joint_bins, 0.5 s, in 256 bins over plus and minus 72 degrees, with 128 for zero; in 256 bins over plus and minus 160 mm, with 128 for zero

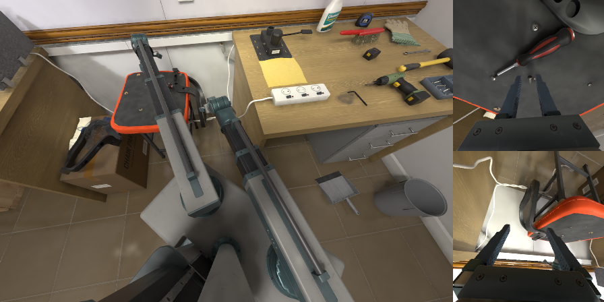R joints -59 54 92 0 -45 0, 414 446 676, 36 61 -71, -86 51 -1, 80. L joints 62 182 220 -9 -94 115, 390 878 609, -17 0 -98, -5 -100 1, 30. Torso joints 356. Camera 12 40 1287, 36 27 -89, 59 -81 0

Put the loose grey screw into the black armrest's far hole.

128 128 128 128 128 128 255 128 128 128 128 128 128 95 124
